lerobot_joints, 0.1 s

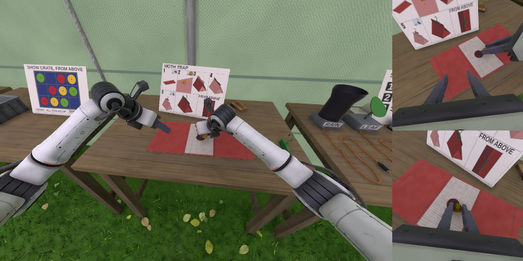R joints 56 8 -56 79 -150 77 32, 637 12 46, 55 21 -81, 37 -93 1, 26. L joints 48 41 -34 110 -128 88 20, 570 202 125, 53 -22 -82, -38 -92 0, 60. Torso joints 366. Base. Head 6 41. Camera 154 9 493, 75 8 -66, 10 -99 0
{"right_j1.pos": 56.4, "right_j2.pos": 8.1, "right_j3.pos": -55.7, "right_j4.pos": 79.4, "right_j5.pos": -149.7, "right_j6.pos": 76.8, "right_j7.pos": 32.2, "right_grip.pos": 21, "left_j1.pos": 47.6, "left_j2.pos": 40.8, "left_j3.pos": -34.0, "left_j4.pos": 109.7, "left_j5.pos": -128.1, "left_j6.pos": 88.4, "left_j7.pos": 20.1, "left_grip.pos": 47, "t1.pos": 365.9, "forward.pos": 0.0, "left.pos": 0.0, "turn_left.pos": 0.0, "pan.pos": 5.8, "tilt.pos": 41.5}

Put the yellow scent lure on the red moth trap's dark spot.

{"right_j1.pos": 57.6, "right_j2.pos": 5.7, "right_j3.pos": -58.3, "right_j4.pos": 73.6, "right_j5.pos": -149.3, "right_j6.pos": 72.4, "right_j7.pos": 33.0, "right_grip.pos": 16, "left_j1.pos": 47.5, "left_j2.pos": 40.9, "left_j3.pos": -34.0, "left_j4.pos": 109.7, "left_j5.pos": -128.0, "left_j6.pos": 88.3, "left_j7.pos": 20.0, "left_grip.pos": 47, "t1.pos": 366.5, "forward.pos": 0.2, "left.pos": 0.0, "turn_left.pos": 0.0, "pan.pos": 5.7, "tilt.pos": 41.5}
